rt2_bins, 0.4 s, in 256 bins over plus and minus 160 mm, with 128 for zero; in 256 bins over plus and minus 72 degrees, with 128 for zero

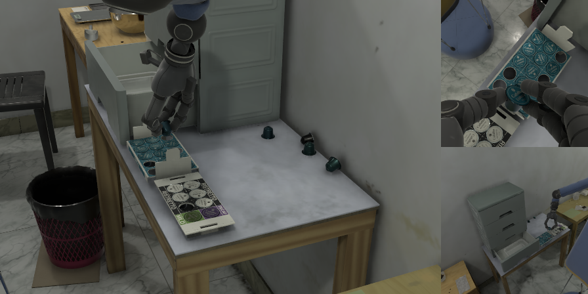R 605 -205 128, -10 33 -94, 85 52 9, 19, tips 0 -22 176, 15 17 177, -15 22 178. Base. Camera 224 -1342 695, 37 81 -46, 91 -42 0

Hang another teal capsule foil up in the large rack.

0 108 131 94 133 128 131 248 128 128 128 128 128 128 128 128 128 128 128 128
